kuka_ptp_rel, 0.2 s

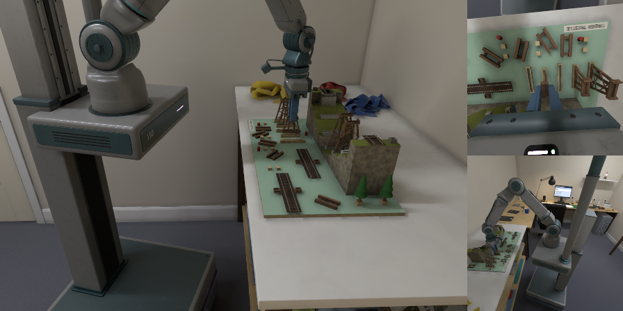R joints -5 42 25 108 -29 36 33, 506 202 79, 1 0 -100, -27 96 0, 14. Torso joints 555. Base. Camera 548 -745 440, -21 86 -47, 97 23 0

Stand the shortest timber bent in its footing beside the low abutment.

PTP_REL {A1 1.67, A2 -3.00, A3 2.29, A4 -2.36, A5 2.80, A6 5.33, A7 -2.75}
GRIP(12.4)
